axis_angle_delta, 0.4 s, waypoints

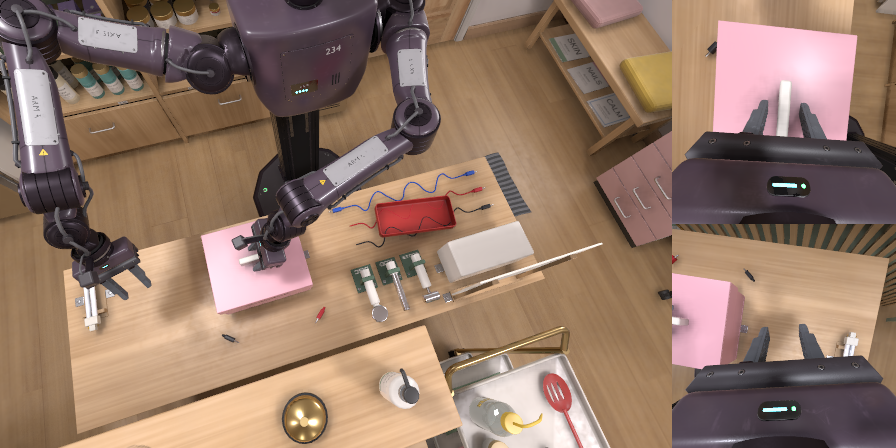R 423 -545 194, 45 8 -89, 17 -99 0, 42. L 429 -281 117, -3 -46 -89, -100 7 0, 45. Base. Camera 695 -216 1035, -29 16 -94, 37 93 5

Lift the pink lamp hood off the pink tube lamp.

right position: 0.0 0.0 0.0
left position: 0.0 0.0 0.0; rotation: -0.80 -0.33 0.50 0.4; gripper: 0.0
base: 0.0 0.0 0.0
